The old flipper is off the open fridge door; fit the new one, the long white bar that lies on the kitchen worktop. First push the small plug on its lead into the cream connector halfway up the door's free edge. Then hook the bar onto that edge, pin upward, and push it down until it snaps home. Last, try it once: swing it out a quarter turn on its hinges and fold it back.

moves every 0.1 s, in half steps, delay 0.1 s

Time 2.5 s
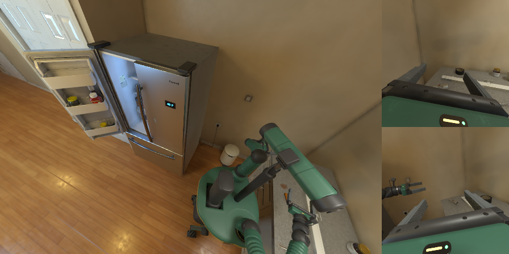C547 R700720315556509582583494444110e600706213 L712728413599509492490522403110e624678359

B526562556
B526563556
B526562555
B525560554
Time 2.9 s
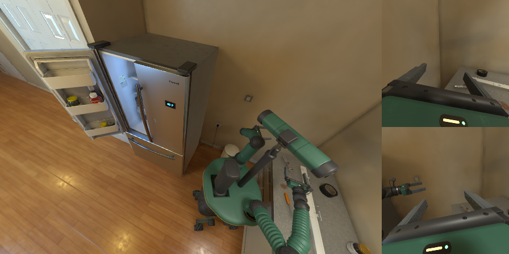C547 R715720363539509592592494461110e639706248 L707728462599509511509522403110e632678394

B524557551
B523554548
B521549544
B519543538
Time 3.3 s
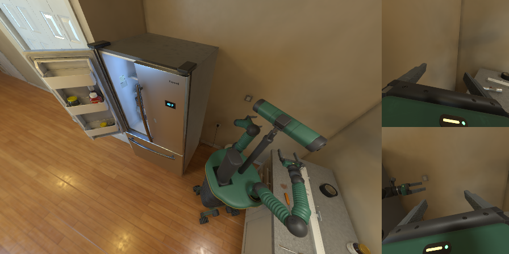C547 R720720400526509596596494474110e657706270 L698728496597509524522522405110e633678414

B516536532
B513530527
B510522520
B507514513
